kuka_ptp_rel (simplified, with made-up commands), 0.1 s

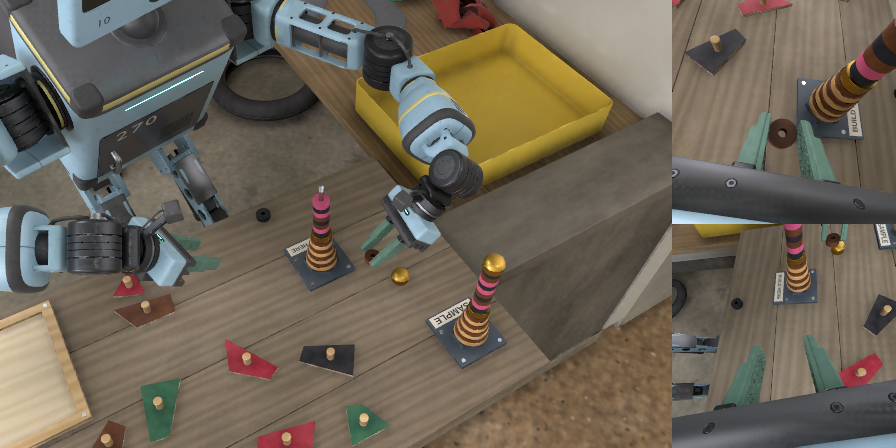R joints 143 56 -105 108 -45 57 -50, 487 -148 187, 0 71 -71, 100 0 0, 41. L joints 120 26 -93 55 136 -81 95, 621 113 86, -23 -66 -72, -94 33 1, 28. Torso joints 356. Base. Camera 1081 -413 1033, -46 43 -78, 67 74 1

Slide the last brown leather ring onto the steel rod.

R: PTP_REL {A1 -0.26, A2 -0.01, A3 -0.12, A4 0.00, A5 -0.07, A6 -0.17, A7 -0.15}
L: PTP_REL {A1 2.20, A2 2.31, A3 -0.70, A4 4.64, A5 0.77, A6 1.30, A7 3.22}
L: GRIP(19.4)
SET_torso({t1 1.8})
